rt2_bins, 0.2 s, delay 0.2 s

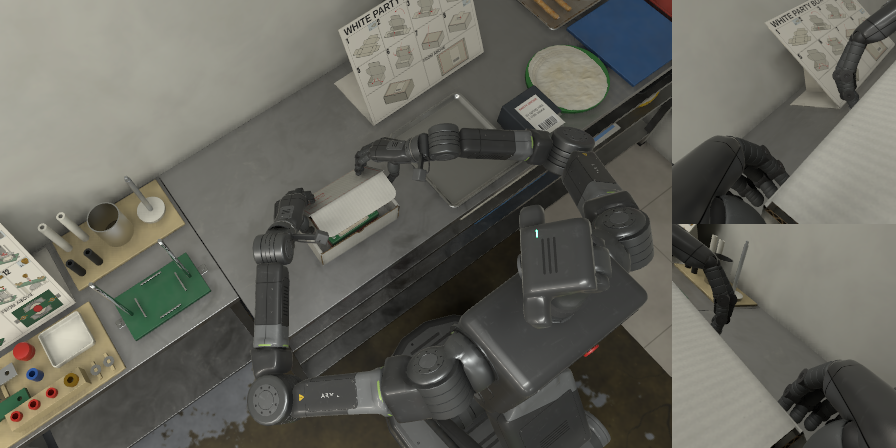R 514 -10 959, 6 35 -94, 85 47 23, 53, tips 15 13 124, 21 82 125, 4 80 125, -13 80 122, -28 82 109. L 522 175 958, 5 -36 -93, -82 52 -24, 54, tips 15 -12 125, 22 -82 125, 4 -80 125, -12 -81 122, -28 -83 110. Base. Camera -42 423 2261, 36 -20 -91, -58 -81 -5

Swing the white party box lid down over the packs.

0 128 128 128 128 128 128 154 128 129 129 128 128 129 128 128 128 128 128 128 128 128 128 128 128 128 128 128 128 160 128 123 128 128 129 128 128 130 128 128 130 128 128 131 128 128 128 128
